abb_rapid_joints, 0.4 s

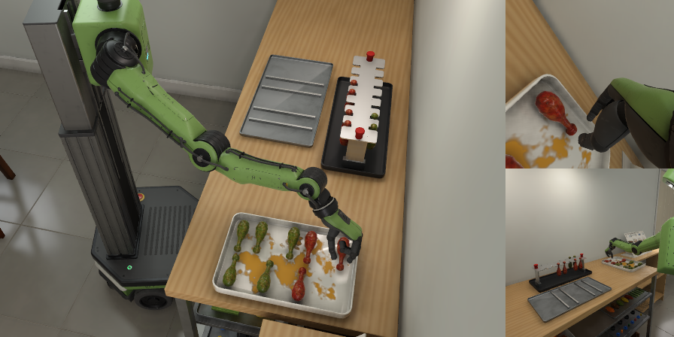R joints 53 33 39 -54 -11, 651 -586 57, -11 -43 -89, 96 -29 2, 14, tips 15 26 124, 15 67 125, 7 43 75, -10 40 66. Torso joints 699. Base. Camera 400 -1295 1200, 2 67 -74, 100 -4 -1
MoveAbsJ [52.6,32.9,39.3,-54.4,-11.4], vmax, fine, tool0;
g_MoveTo 13.5;
Set_thumb [15.1,26.4,124.5];
Set_index [14.8,66.6,125.5];
Set_middle [6.6,43.3,74.7];
Set_ring [-10.2,40.2,66.3];
Set_torso [699.2];
Set_base [0.0,0.0,0.0];

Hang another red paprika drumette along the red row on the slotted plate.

MoveAbsJ [52.5,32.3,32.4,-47.5,-10.5], vmax, fine, tool0;
g_MoveTo 13.6;
Set_thumb [15.3,26.8,124.1];
Set_index [14.6,66.4,125.4];
Set_middle [6.5,43.2,74.6];
Set_ring [-10.2,40.6,65.8];
